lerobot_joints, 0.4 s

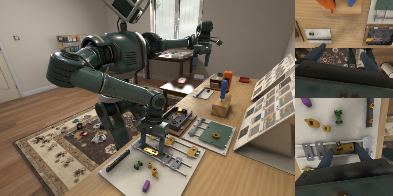R joints 95 51 -121 109 -103 72 -37, 416 -282 14, 2 -18 -98, -99 -14 1, 68. L joints 89 55 -69 113 -82 110 -132, 401 237 246, -1 0 -100, -22 -98 0, 110. Torso joints 381. Base. Camera 699 -649 454, -57 71 -42, 79 61 -3
{"right_j1.pos": 95.0, "right_j2.pos": 51.5, "right_j3.pos": -121.4, "right_j4.pos": 109.4, "right_j5.pos": -103.3, "right_j6.pos": 71.8, "right_j7.pos": -36.5, "right_grip.pos": 62, "left_j1.pos": 89.1, "left_j2.pos": 54.7, "left_j3.pos": -68.6, "left_j4.pos": 113.5, "left_j5.pos": -81.5, "left_j6.pos": 109.5, "left_j7.pos": -132.4, "left_grip.pos": 100, "t1.pos": 381.4, "forward.pos": 0.0, "left.pos": 0.0, "turn_left.pos": 0.0}

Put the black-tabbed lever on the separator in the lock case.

{"right_j1.pos": 95.0, "right_j2.pos": 51.5, "right_j3.pos": -121.4, "right_j4.pos": 109.4, "right_j5.pos": -103.3, "right_j6.pos": 71.8, "right_j7.pos": -36.5, "right_grip.pos": 26, "left_j1.pos": 89.1, "left_j2.pos": 54.7, "left_j3.pos": -68.6, "left_j4.pos": 113.5, "left_j5.pos": -81.5, "left_j6.pos": 109.5, "left_j7.pos": -132.4, "left_grip.pos": 100, "t1.pos": 381.4, "forward.pos": 0.0, "left.pos": -0.1, "turn_left.pos": 0.0}
